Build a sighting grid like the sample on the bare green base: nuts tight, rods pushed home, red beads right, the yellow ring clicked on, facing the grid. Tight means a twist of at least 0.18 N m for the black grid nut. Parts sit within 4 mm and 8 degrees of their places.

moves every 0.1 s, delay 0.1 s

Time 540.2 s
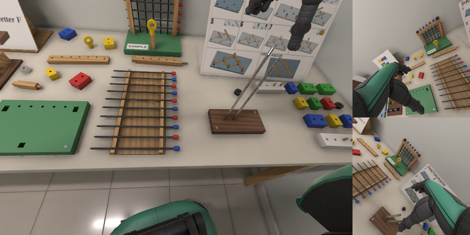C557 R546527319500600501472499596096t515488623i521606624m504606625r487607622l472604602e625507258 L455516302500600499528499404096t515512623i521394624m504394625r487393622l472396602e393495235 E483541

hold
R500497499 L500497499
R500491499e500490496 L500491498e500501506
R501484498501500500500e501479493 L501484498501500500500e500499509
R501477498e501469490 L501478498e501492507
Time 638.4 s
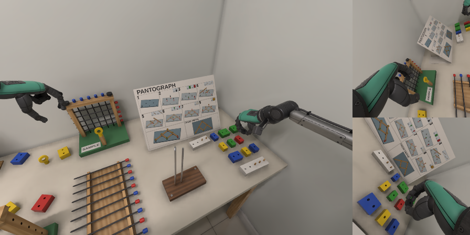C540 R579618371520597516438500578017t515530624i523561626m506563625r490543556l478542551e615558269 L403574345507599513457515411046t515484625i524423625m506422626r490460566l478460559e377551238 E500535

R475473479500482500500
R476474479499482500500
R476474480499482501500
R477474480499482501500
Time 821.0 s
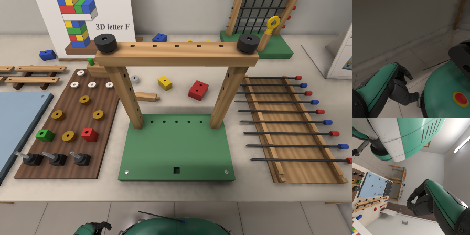C557 R499463296425551542445487418000t515542623i517554625m506544568r490541560l479541555e581513287 L436681233541591492483499401025t515481625i516426625m506456575r490460566l479461559e435576165 E500535

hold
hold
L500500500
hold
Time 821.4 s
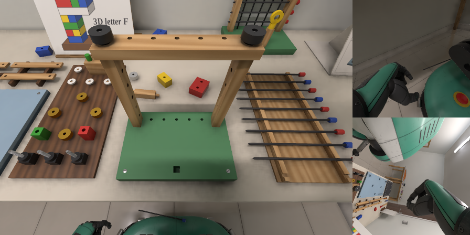C557 R499462296425550542445487417000t515542623i517554625m506544568r490541560l479541555e581512287 L436680233541591492483499401025t515481625i516426625m506456575r490460566l479461559e435576164 E500535

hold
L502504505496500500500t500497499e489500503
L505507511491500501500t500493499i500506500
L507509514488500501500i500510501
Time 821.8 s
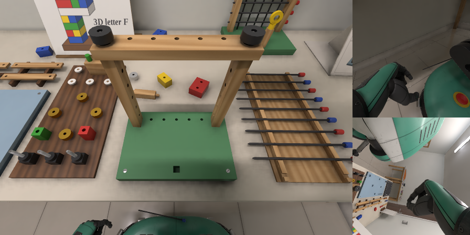C557 R499462296425550542445487417000t515542623i517554625m506544568r490541560l479541555e581512287 L436681234541590489483496402023t515480625i516426625m506456575r490460566l479461559e434576165 E500535

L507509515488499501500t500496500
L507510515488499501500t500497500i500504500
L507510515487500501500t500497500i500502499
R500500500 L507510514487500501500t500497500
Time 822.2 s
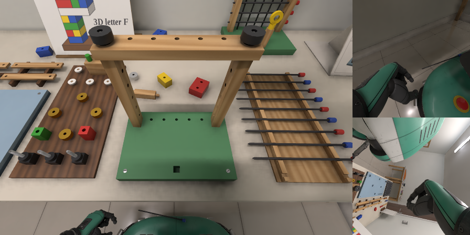C557 R499462296425550542445487418000t515542623i517554625m506544568r490541560l479541555e581512287 L439685239540588474484479404013t515474624i516435626m506456575r490460566l479461559e427579171 E500535

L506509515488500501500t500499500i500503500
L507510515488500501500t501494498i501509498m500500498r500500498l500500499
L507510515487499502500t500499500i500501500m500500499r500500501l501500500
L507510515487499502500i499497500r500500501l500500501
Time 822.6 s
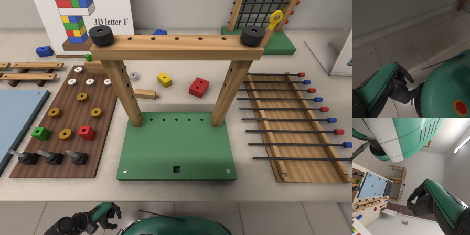C557 R499462296425550542445487418000t515542623i517554625m506544568r490541560l479541555e581512287 L442689245539582459484462409006t516470623i516441624m506456574r490460565l478461559e425586179 E500535

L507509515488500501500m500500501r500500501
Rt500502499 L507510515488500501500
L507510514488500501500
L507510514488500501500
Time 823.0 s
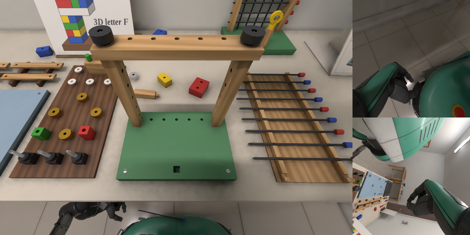C557 R499462296425550542445487418000t515542623i517554625m506544568r490541560l479541555e581512287 L445693251538574445485446417010t515471624i515436625m507456574r490460566l478461560e425592190 E500535

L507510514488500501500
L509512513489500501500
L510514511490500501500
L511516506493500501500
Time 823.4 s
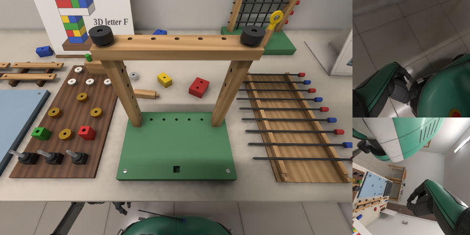C557 R499462296425550542445487418000t515542623i517553625m506544568r490541560l479541555e581512287 L448697255538564433486433427010t515471624i515436625m507456574r490460566l478461560e427597204 E500535

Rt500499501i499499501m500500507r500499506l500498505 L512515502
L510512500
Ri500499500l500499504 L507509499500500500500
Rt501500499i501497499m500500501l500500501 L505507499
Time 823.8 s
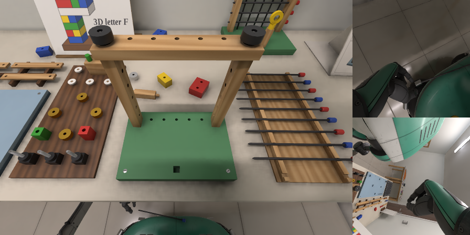C557 R499462296425550542445487418000t514540624i516554626m506544574r491540566l479539559e581512287 L452703256537561430486429431010t515471624i515436625m507456574r490460566l478461560e430599212 E500535

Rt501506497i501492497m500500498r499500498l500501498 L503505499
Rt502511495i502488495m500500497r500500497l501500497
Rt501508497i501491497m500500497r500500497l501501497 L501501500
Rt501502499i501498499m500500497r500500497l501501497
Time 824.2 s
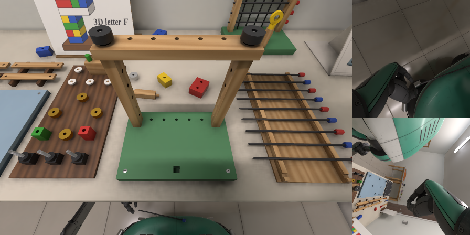C557 R499462296425550542445486418000t515541623i517551625m506544572r490540564l479539558e581512287 L454705256537561430486429431010t515471624i515436625m507456574r490460566l478461560e432600214 E500535

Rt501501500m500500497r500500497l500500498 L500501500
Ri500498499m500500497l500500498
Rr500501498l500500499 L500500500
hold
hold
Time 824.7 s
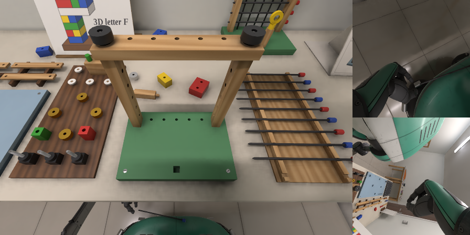C557 R499462296425550542445486418000t515540623i517552625m506544568r490540560l479540555e581512287 L454705256537561430486429431010t515471624i515436625m507456574r490460566l478461560e432600214 E500535

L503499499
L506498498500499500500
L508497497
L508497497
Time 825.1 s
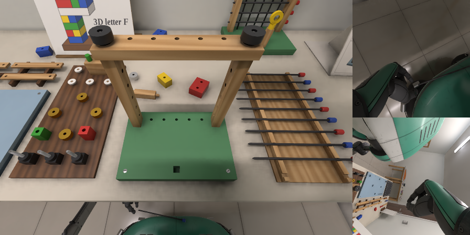C557 R499462296425550542445486418000t515540623i517552625m506544568r490541560l479540555e581512287 L455705256538561430487429431010t515471624i515436625m507456574r490460566l478461560e432600213 E500535

L509498498
L509499498
L510500498
L510500498e500500498
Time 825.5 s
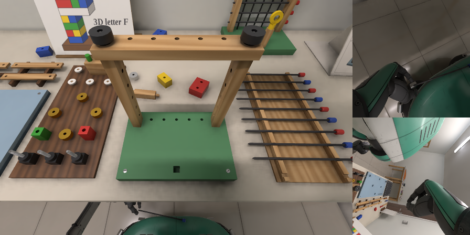C557 R499462296425550542445486418000t515540623i517552625m506544568r490541560l479540555e581512287 L459704255538561431487429431010t515471624i515436625m507456574r490460566l478461560e433600211 E500535

L509500498e497499499
L507499498e496499499
L506499499e498499500
hold
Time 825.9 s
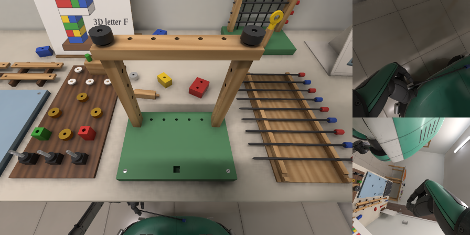C557 R499462296425550542445486418000t515540623i517552625m506544568r490541560l479540555e581512287 L462704254538561430487429431010t515471624i515436625m507456574r490460566l478461560e433600211 E500535

hold
L500500500
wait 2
Lt499495500i500503500
hold
Lt500495500i501504500
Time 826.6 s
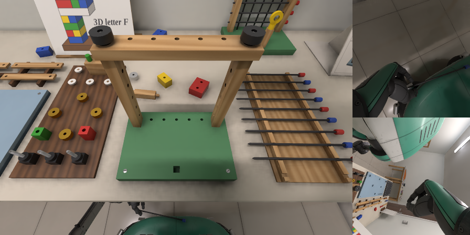C557 R499462296425550542445486418000t515540623i517552625m506544568r490541560l479540555e581513287 L463704254538561430487429431009t515470624i515436625m507456574r490460566l478461560e433599211 E500535

Lt500496500i500504500
Rt501503499 Lt500496500
Ri501497499 Lt500496500i500504500
Lt500496500i500504500
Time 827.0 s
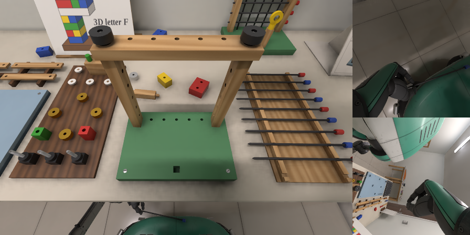C557 R499462296425550542445486418000t515540623i517552625m506544568r490541560l479540555e581513287 L463704254538561431487429431001t515465624i516441625m507456574r490460566l478461560e433600211 E500535

Lt500496500i500504500
Lt500501500i500504500
Ri500497499 Li501505500
Lt501495499i501504499l501500499
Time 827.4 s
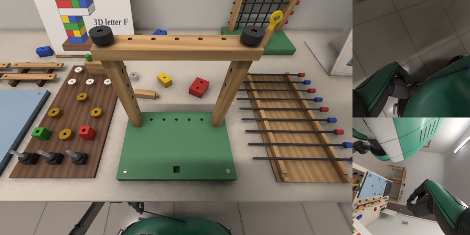C557 R499462296425550542445486418000t515540623i518552625m506544568r490541560l479540555e581513287 L463704254538561431487429431000t515462625i516444626m507456574r490460566l478461560e433599211 E500535

Lt501487496i501508496m500500497r500500498l501500498
Lt501485495i501508496r500500497l501500497
Lm500500497r500500497
Li502510496m500500497r500500497l501500497
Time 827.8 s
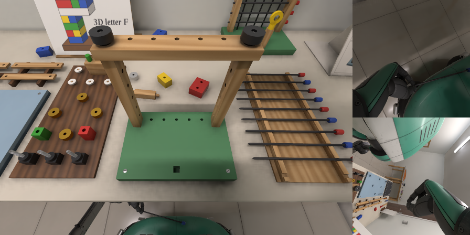C557 R499462296425550542445486418000t515540623i517552625m506544568r490541560l479540555e581513287 L463704254538561430487429431000t515461624i516446625m507456572r490460564l479461558e433599211 E500535

Li502511496m500500497r500500497
Li502512496m500500497r500500497l500500498
Lt502488496m500500497r500500497l500500498
Li502512495m500500497l500500498
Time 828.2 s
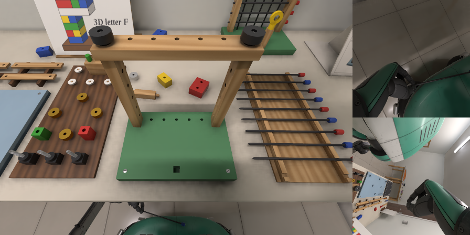C557 R499462296425550542445486418000t515540623i517552625m506544568r490541560l479540555e581513287 L463704254538561430487429431000t515460624i517446625m507456569r490460561l479461555e433599211 E500535

L500499500m500500497r500499497l500499498
L500498500t502487496i502512495m500500497l500499498
L500497500t502486495m500500497
L500496500t501491497i501507498m500499498r499499499l500499499
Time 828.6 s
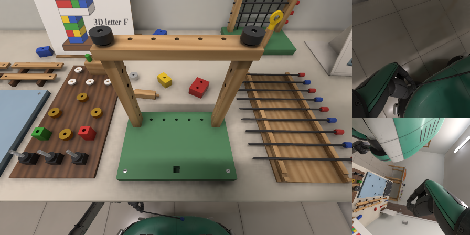C557 R499462296425550542445486418000t515540623i517552625m506544568r490541560l479540555e581513287 L463704254538561431487429431000t515458623i517450624m507456565r490459558l479460553e433599211 E500535

L499496501t502490496i502508497r499499499l500499499
L499497501t502489496i502510496
L499497501t502487495i502512495r500498499
Li502513495
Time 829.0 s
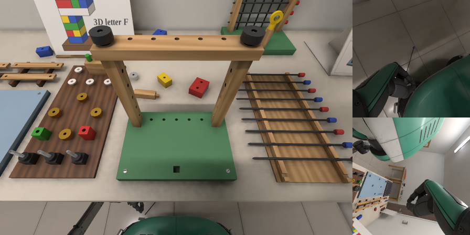C557 R499462296425550542445486418000t515540623i517552625m506544568r490541560l479540555e581513287 L463702255538561431487429431000t514458623i518449625m507455563r490459557l478459552e432599210 E500535

Lt503486495
Lt503490496i501509496m500500498r500499499l500499499
Lt501499499i498500499r500499498
Lm500500501r500500501l500500501
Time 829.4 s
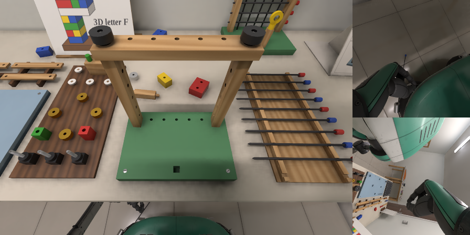C557 R499462296425550542445486418000t515540623i517552625m506544568r490541560l479540555e581513287 L463702255538561430487429431000t514458624i519449625m507455563r490457556l478458551e432599210 E500535

Lm500501504r500501503l501501502
Lm500501505r500502504l501502503
Li500502500
Lt500504501i499496501m500501508r500502507l500502507
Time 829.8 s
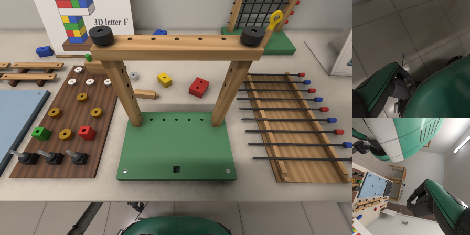C557 R499462296425550542445486418000t515540623i517552625m506544568r490541560l479540555e581513287 L463702255538561430487429431000t514459623i517447625m507456565r490458558l478459553e432599210 E500535

Lt501500501i500501501m500500508r500501507
Lt501499501r500501506
hold
Lt500499499i500504499
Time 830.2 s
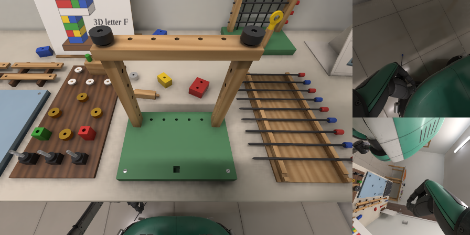C557 R499462296425550542445486418000t515540623i517552625m506544568r490541560l479540555e581513287 L463702255538561430487429431000t515460624i517446626m507456574r490460565l478461559e432599210 E500535

Rt500502499 Lt501491497i501511496m500500498r500500499l501500499
Lt502485495i503516494m500500497r500500497l501500497
Lt501488496i502513495m500500497
Lt501496499i500504499m500500497r500500497
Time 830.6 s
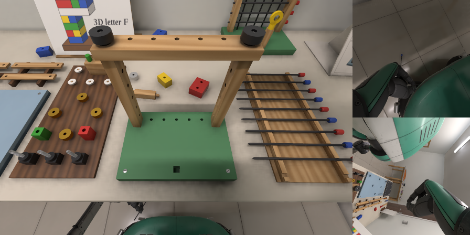C557 R499462296425550542445486418000t515540623i517552625m506544568r490541560l479540555e581513287 L463702255538561430487429431000t515459624i518449625m507456573r490460565l479461558e432599210 E500535

Lt500498499m500500497r500500497l500500498
Li501504499m500500497r500500497l500499498
Lm500500497r500499498
L498499500i501503499m500500499
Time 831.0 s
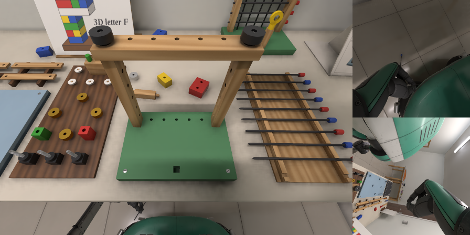C557 R499462296425550542445486418000t515540623i517552625m506544568r490541560l479540555e581513287 L463702255538561430487429431000t514460624i517449625m507456569r490460561l479461555e432599210 E500535

L488495502t501501499i500498500m500500501r500499501l500500501
L477490504t500508500i499489501m500501505r500500502l500501503
L471489504499497501500t500511500i498484501m499500506l501502503
L471491502499494501500t500510500i497482501r500500502l501501503
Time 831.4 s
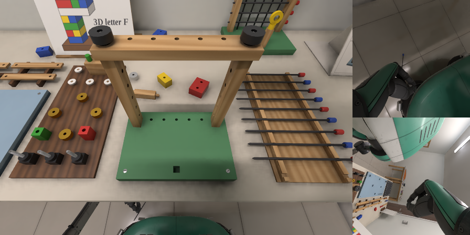C557 R499462296425550542445486418000t515540623i517552625m506544568r490541560l479540555e581513287 L458700256538561431487429430000t515463624i518449625m507456569r490459561l479460556e429599209 E500535

L476496499498491501500t500506500i498489499m500500503r500500502l500500502
Rt501503500 L482499497497488502500i499497499
L488502496496486502500r500500502l500500501
L490503496497486502500t500499500l500500501
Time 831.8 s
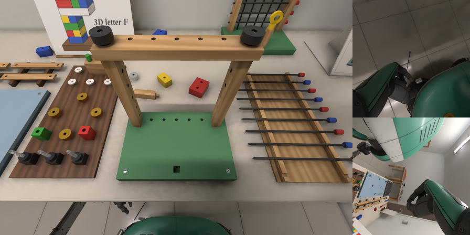C557 R499462296425550542445486418000t515540623i517552625m506544568r490541560l479540555e581513287 L448698256545560434497427432012t514472624i515433626m506456574r490459564l479461559e426597207 E500535

L492505496497486502500r500500502
Ri500496499 L493505495497486502500i499500500
L493506494496485502500
L494506493496485502500
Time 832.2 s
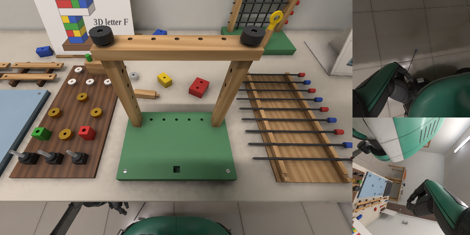C557 R499462296425550542445486418000t515540624i517552625m506544568r490541560l479540555e581513287 L445700255556559442512424436011t514471624i515434626m507457575r490459566l479461560e426597204 E500535

L494506494497485503500
Ri501497499 L495506495497485503500
L495506494496484502500
L495506494496484502500
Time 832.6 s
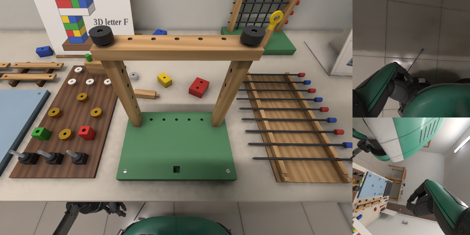C557 R499462296425550542445486418000t515540624i517552625m506544568r490541560l479540555e581513287 L443702252566558452528422444011t514471624i515434626m507457575r490459566l479461560e428597202 E500535

L494506494496485503500
L495506494497485503500
L495506494497485502500
L495506493496485502500
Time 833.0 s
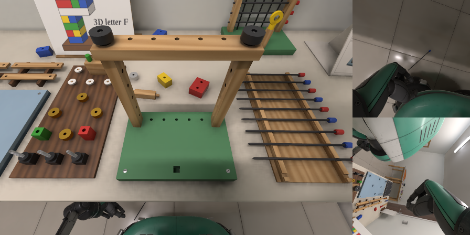C557 R499462296425550542445486418000t515540624i517552625m506544568r490541560l479540555e581513287 L441705251573558464542420456011t514471624i515434626m507457575r490459566l479461560e430597199 E500535

L495506494496484502500e501499495
L495506494497484503500e497497494
L495505494497485503500e499498494
L496505494496485502500e503499495
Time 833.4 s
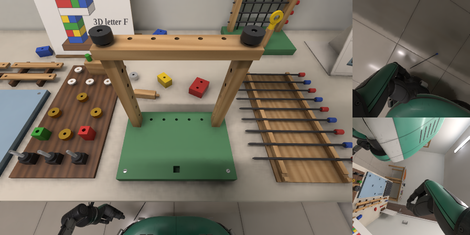C557 R499462296425550542445486418000t515540624i517552625m506544568r490541560l479540555e581513287 L439707248578559478553420471011t514471624i515434626m507457575r490459566l479461560e431596197 E500535

L496506494496484502500e501499495
L495506493496485503500e498498495
L495506493497485503500e499498495
L496506493497485502500e499498496
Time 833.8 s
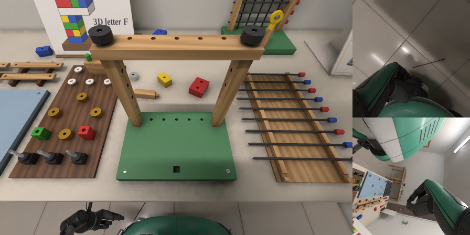C557 R499462296425550542445486418000t515540624i517552625m506544568r490541560l479540555e581512287 L437710246579561492560421488011t514471624i515434626m507457575r490459566l479461560e431595195 E500535

L496506494497484502500e499498497
L496505495496485502500e501499497
L497504495497488502500
L498503496498491501500
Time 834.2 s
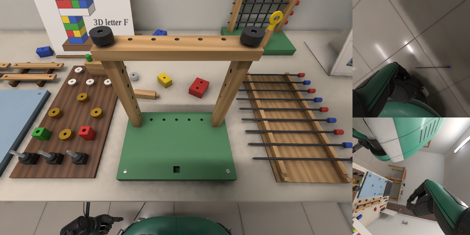C557 R499462296425550542445487418000t515540624i517552625m506544568r490541560l479540555e581513287 L435712245577563506563422505011t514471624i515434626m507457575r490459566l479461560e431595194 E500535

L499501498499495501500
L499501499499498501500e496499500
hold
L499500500500499500500
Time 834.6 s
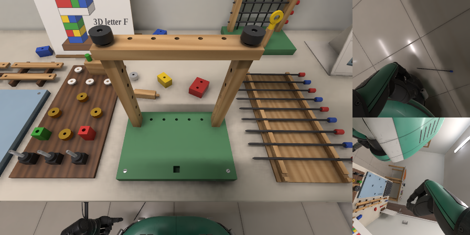C557 R499462296425550542445486418000t515540624i517552625m506544568r490541560l479540555e581512287 L435713244575565512563424513011t514471624i515434626m507457575r490459566l479461560e432595193 E500535

hold
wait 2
Lt501500500i500499500
Lt517492500i500485501m499500505r500501501
Lt541475491i501458496m498485536r499499520l500501507
